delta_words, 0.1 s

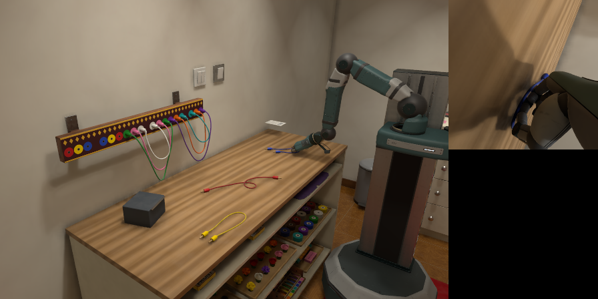R 413 699 1755, -7 57 82, -97 16 -20, 0, tips 18 39 106, 19 50 108, 6 44 67. Base. Camera 1506, 0 37 93, 100 0 0

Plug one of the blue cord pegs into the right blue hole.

R left 4 up 29 away 9 tipnear 3 cw 4 tipleft 3t500495500i499508500m500499503
